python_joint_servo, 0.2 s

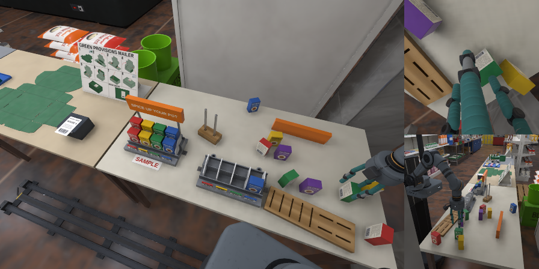R joints 61 -57 42 96 -13 50 -123, 532 -168 117, -1 0 -100, 96 26 -1, 62. Torso joints 792. Base. Camera 3 207 817, 50 31 -81, 52 -85 0
arm.servo_j([1.072, -0.997, 0.728, 1.671, -0.229, 0.875, -2.144])
arm.gripper.move(0.062)
torso.move(0.792)
base.move(0.000, 0.000, 0.000)

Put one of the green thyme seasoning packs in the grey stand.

arm.servo_j([1.054, -0.925, 0.770, 1.598, -0.247, 0.907, -2.166])
